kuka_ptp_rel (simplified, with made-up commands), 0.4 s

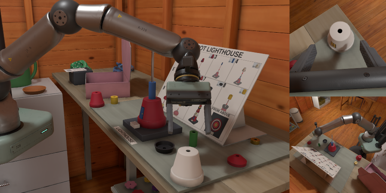R joints -4 48 3 63 -45 68 96, 736 -68 116, 19 -61 -77, -96 -29 -1, 81. Torso joints 448. Base. Camera 838 -708 392, -31 91 -29, 95 33 1

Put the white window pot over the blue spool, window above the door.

PTP_REL {A1 2.48, A2 0.84, A3 0.00, A4 1.55, A5 -0.66, A6 -3.06, A7 -0.27}
